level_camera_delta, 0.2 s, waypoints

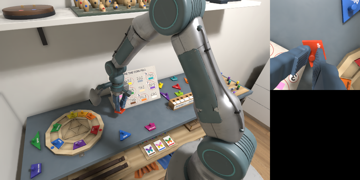R -87 572 604, -1 100 -2, -77 -2 -64, 11. Base. Camera 1467, 0 59 80, 100 -1 0

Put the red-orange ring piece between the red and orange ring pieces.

R455500485500535501497 B500500500
